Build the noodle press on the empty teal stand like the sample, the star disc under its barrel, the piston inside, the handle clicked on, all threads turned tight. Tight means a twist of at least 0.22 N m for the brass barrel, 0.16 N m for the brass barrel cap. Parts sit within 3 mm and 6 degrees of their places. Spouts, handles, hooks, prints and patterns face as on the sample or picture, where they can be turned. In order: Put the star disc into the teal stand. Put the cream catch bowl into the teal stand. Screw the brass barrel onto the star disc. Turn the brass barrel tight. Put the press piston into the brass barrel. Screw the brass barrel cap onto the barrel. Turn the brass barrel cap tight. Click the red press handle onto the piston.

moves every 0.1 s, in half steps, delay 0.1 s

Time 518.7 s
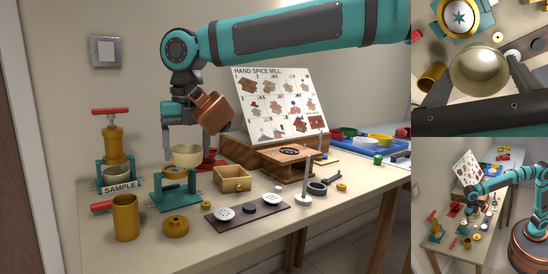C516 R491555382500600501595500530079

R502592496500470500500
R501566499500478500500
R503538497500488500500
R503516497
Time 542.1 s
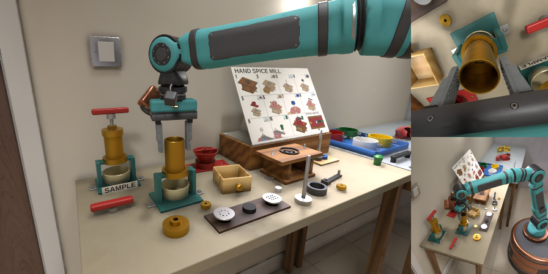C516 R481551400500600500408500461060

R503496497501366501500
R503498497500366500500
R501498499500366500500
R501498499500366500500
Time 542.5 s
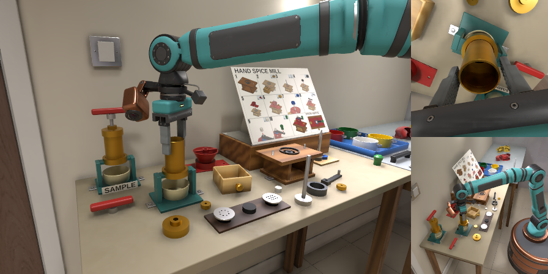C516 R481551400500600500466500406060

R501496499500366500500
R503496497500366500500
R503496500500366500500
R503498500500366500500
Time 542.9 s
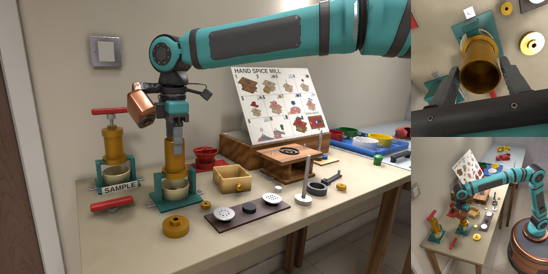C516 R481551400499600500555501416060

R501498499500386500500
R503498497501422499500
R503496497501460499500
R501496499500484500500
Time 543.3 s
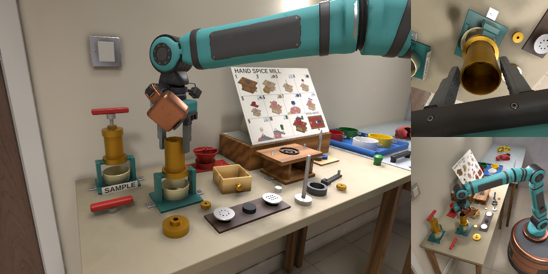C516 R481551400499600500592501462060

R501496499
hold
R503498497500500500460
R503496497500500500460
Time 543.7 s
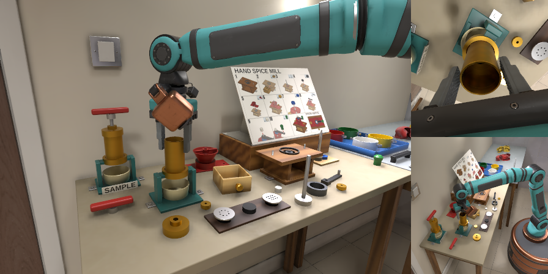C516 R481551400499600500595501468059

R501496499500500500460
R500496500500500500490
R500496500500526500490
R500496500500570500490
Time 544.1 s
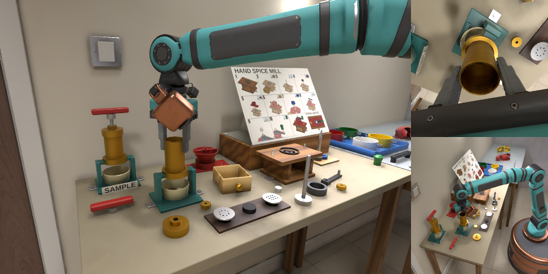C516 R481551400500600500595500469051

R500496500500610500500
R500496500500630500500
R499496499500636500500
R499496499500638500500
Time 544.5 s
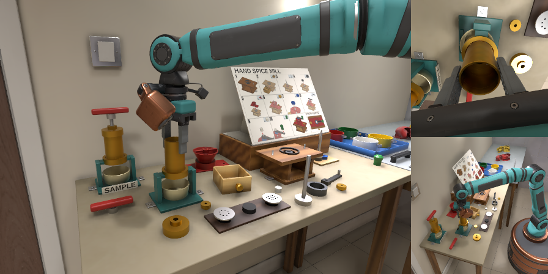C516 R481551400500600500557500418051

R499496499500638500500
R500496500500638500500
R500496500500638500500
R499496501500638500500
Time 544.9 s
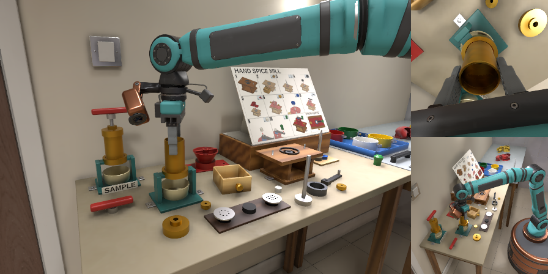C516 R481551399500600500488500401051

R499496501500638500500
R499496501500638500500
R499496501501638501500
R499496501501638501500
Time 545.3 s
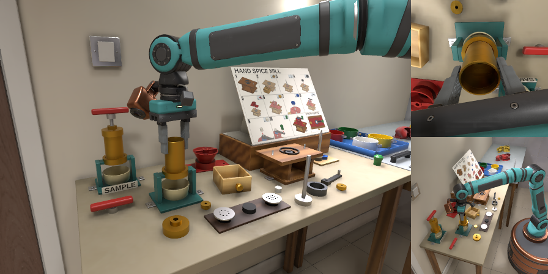C516 R481551399500600500418500443051

R499496501501638501500
R500496503501638501500
R500496503501638501500
R501496501500638500500
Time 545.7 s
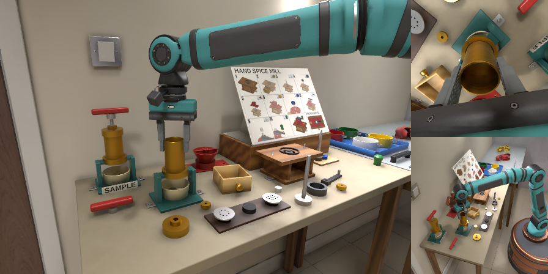C516 R481551399500600500405500532051

R501496501500638500500
R501496501500638500500
R501496501500638500500
R501494501500638500500
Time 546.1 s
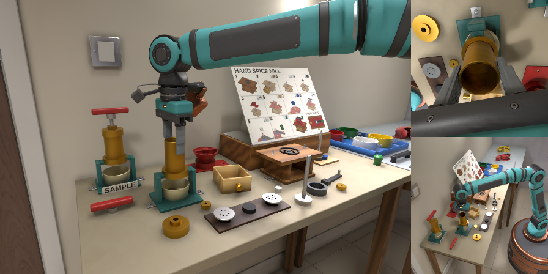C516 R481551399500600500451500587051

R501494501500614500500
R503494500500570500500
hold
hold
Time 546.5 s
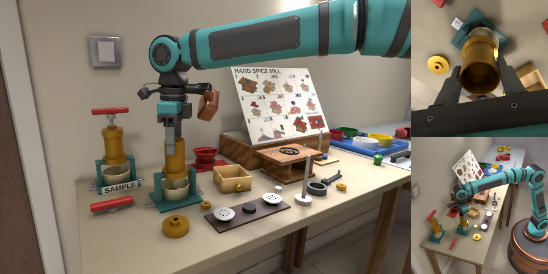C516 R481551399500600500518500598051

hold
hold
R503494500500500500510
R503494500500500500509
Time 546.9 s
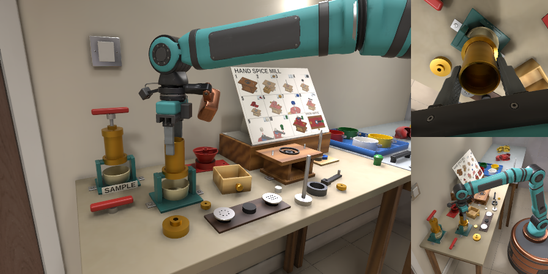C516 R481551399500600500521500598051

hold
R501498499
R501498499500478500500
R501498499500436500500
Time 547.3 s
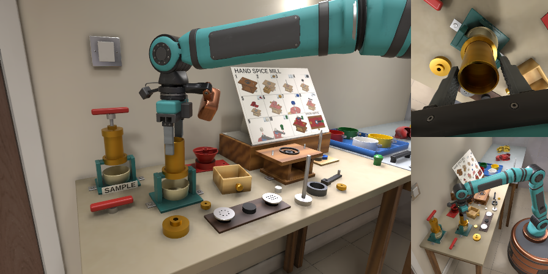C516 R481551400500600500518500598060

R501496499501398501500
R501496499501378501500
R503496497501374501500
R503498497500374500500
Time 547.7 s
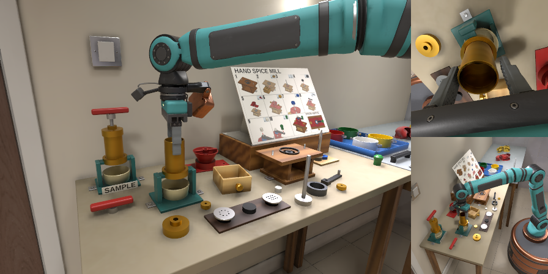C516 R481551400500600500462500593060

R503498497500372500500
R501498499500372500500
R501496499501372501500
R501496499501374501500
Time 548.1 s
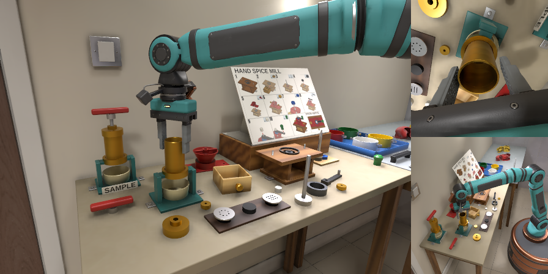C516 R481551400500600500405500530060

R503496497501374501500
R503496497500374500500
R501496499500372500500
R501498499500372500500
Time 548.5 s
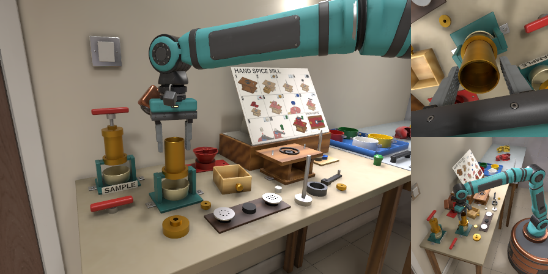C516 R481551400500600500411500454060

R503498500501372501500
R504498499501374501500
R503496497500374500500
R501496499500374500500
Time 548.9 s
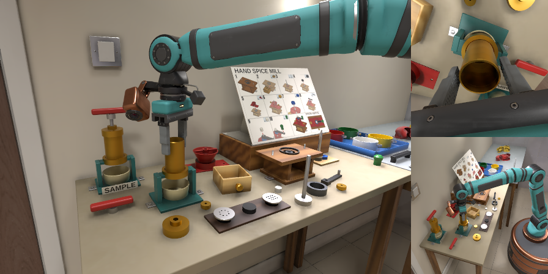C516 R481551400500600501460500408060

R501496499500372500500
R501496499500372500500
R503496497500374500500
R501498499500374500500
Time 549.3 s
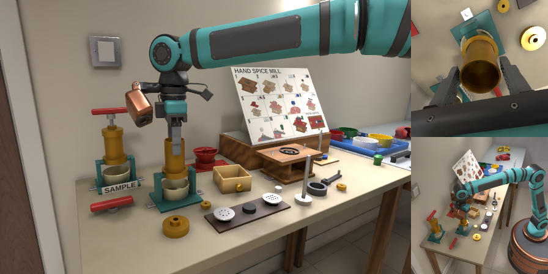C516 R481551400500600500545501411060

R501498499500392500500
R501498499500426500500
R501496499500460500500
hold
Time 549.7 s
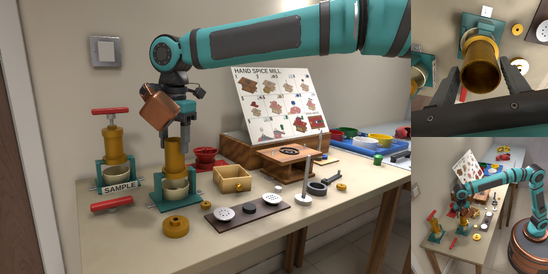C516 R481551400499600500582501443060

hold
hold
R503498497500500500460
R503498497500500500460
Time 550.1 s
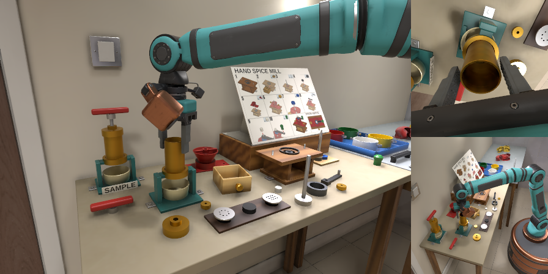C516 R481551400499600500584501446053

R501498499500500500460
R500498500500502500490
R500498500500524500490
R500498500500566500490
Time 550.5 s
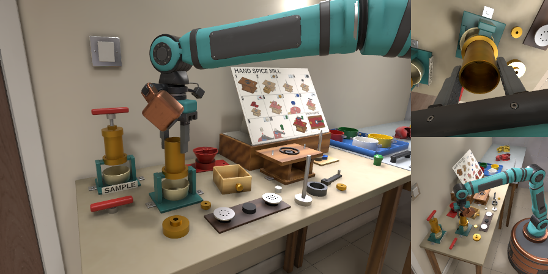C516 R481551399500600500584500446051

R500498500500604500500
R500498500500624500500
R500498500500630500500
R500498500500632500500
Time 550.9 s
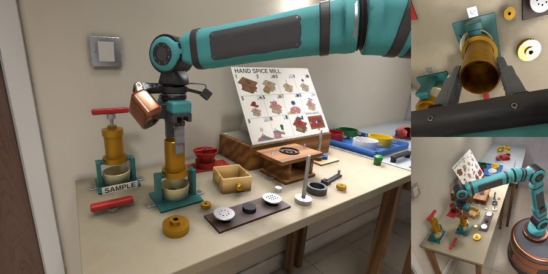C516 R481551399500600500529500404051

R500496500500632500500
R500496500500632500500
R500496500500630500500
R500496500500630500500
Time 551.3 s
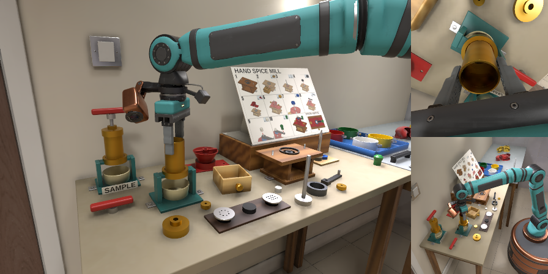C516 R481551399500600500461500408051

R500496500500632500500
R500496500501632501500
R500496500501632501500
R500496500501630501500
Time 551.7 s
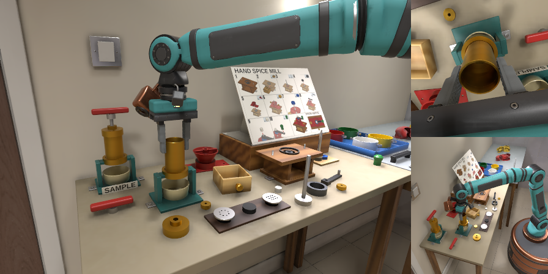C516 R481551399500600500407500463051

R500496500501630501500
R501496501501632501500
R501496501500632500500
R501496501500632500500
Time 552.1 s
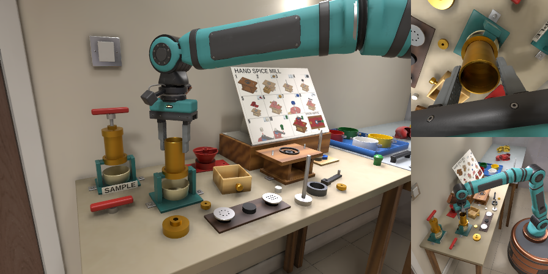C516 R481551399500600500413500550051

R500496500500630500500
R500496500500630500500
R500496500500614500500
R500496500500586500500
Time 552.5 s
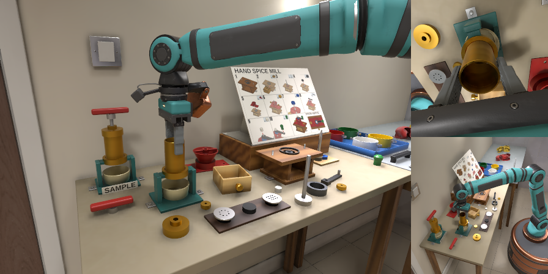C516 R481551399500600500464500593051

R500496500500558500500
R501496501500546500500
R503496500500532500500
R503496500500520500500
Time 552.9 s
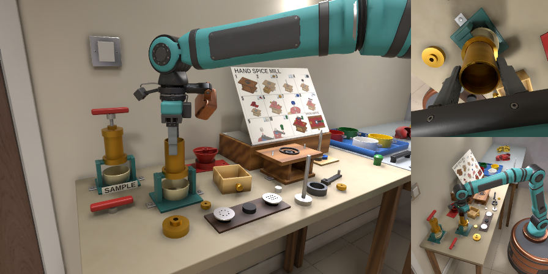C516 R481551399500600500500500600051

hold
hold
hold
R503496500500510500500
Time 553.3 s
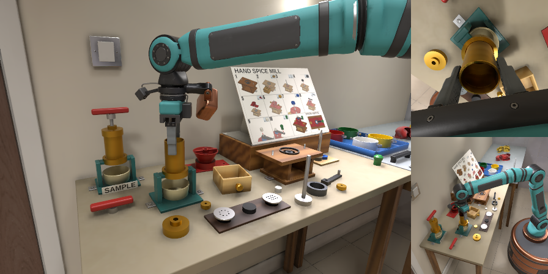C516 R481551399500600500504500600051

R503496500500518500500
R503496500500518500500
hold
hold
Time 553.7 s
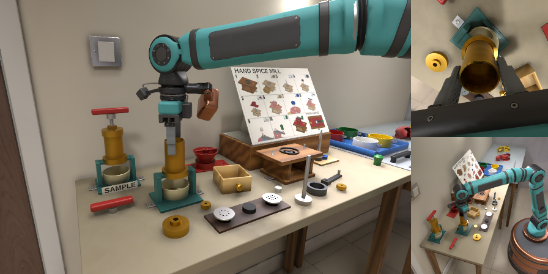C516 R481551399500600500509500600051

hold
R500496500500506500510
R500496500501506501508
hold
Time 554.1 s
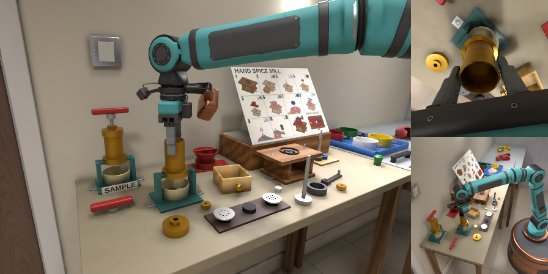C516 R481551400500600500511500599061

hold
R503494497
R503484497500496500500
R504468499500488500500
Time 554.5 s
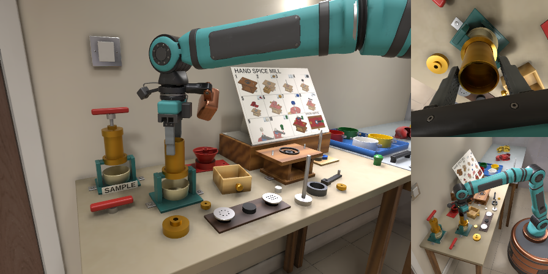C516 R481551400500600500512500599059

R506438497500476500500
R513414499500466500500
R535402497500458500500
R565410496500454500500
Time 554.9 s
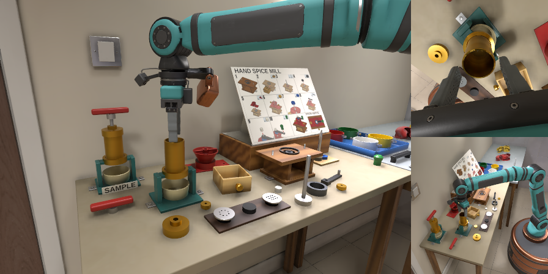C516 R482540400500600500497500600059

R595442495500450500500
R615474493500450500500
R623504493500450500500
R626518493500450500500
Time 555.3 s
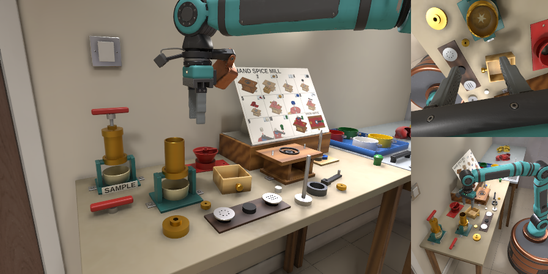C516 R498531399500600500467500595059

R626524493500450500500
R627524495501450499472
R625524495501450499500
R626524493501450499500
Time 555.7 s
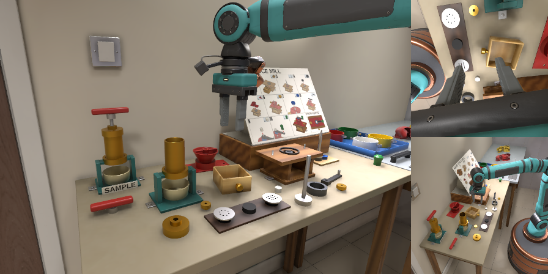C516 R520536398500600500440500580036

R626524493500450500500
R627524495500450500500
R626524493500450500500
R625524495501450499500
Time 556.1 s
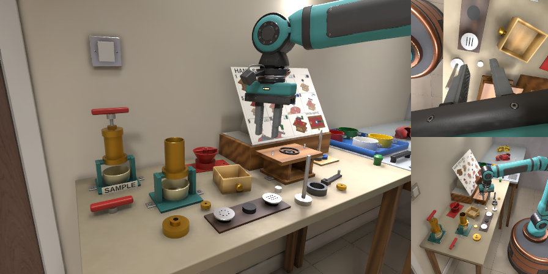C516 R542541397500600499419500558031

R619522495501452499500
R609520496501456499500
R585516497500466500500
R560510496500478500500
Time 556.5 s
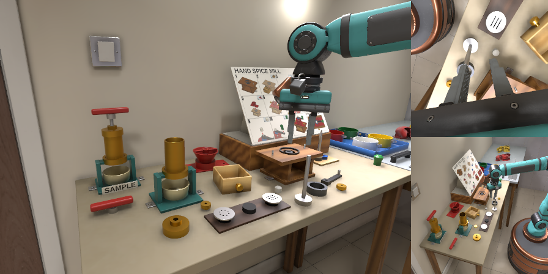C516 R562545396500600500405500532031

R530504497500488500500
hold
R504498499
R501498499
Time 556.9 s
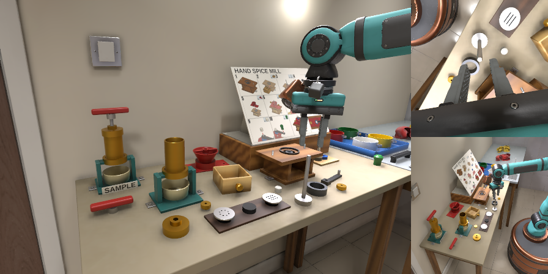C516 R568546396500600500403500525031

hold
R500500497
R501512499
R501528499
R501548499
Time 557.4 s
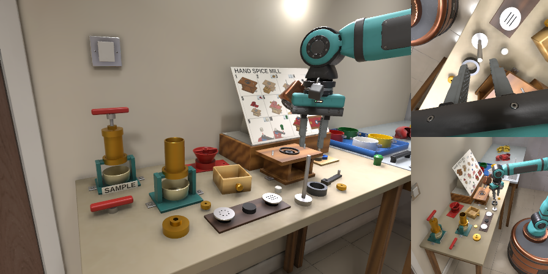C516 R568547396500600500403500525031

R500560497
R500556497
R500542497
R501524499
